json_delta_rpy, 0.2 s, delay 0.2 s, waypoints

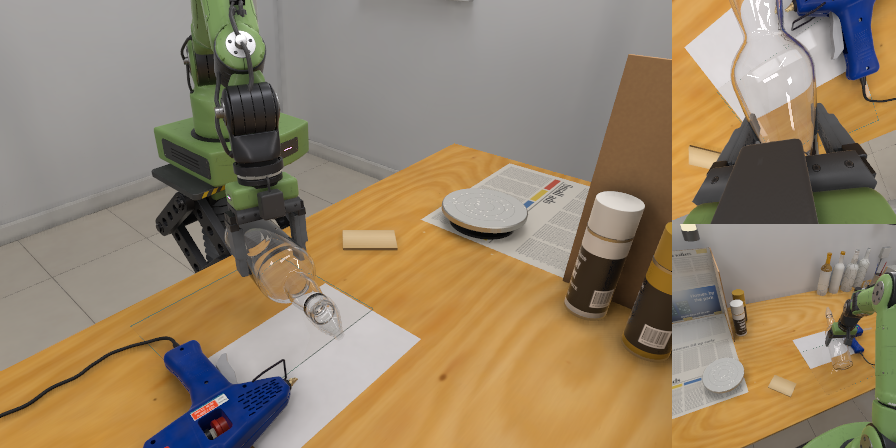R 452 -228 125, 16 -5 -99, -34 -94 0, 83. Camera 941 -604 543, -59 63 -51, 73 68 0

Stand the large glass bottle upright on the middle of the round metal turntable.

{"arm": {"position": {"x": 8.1, "y": 35.0, "z": 20.0}, "grip": 0.77}}
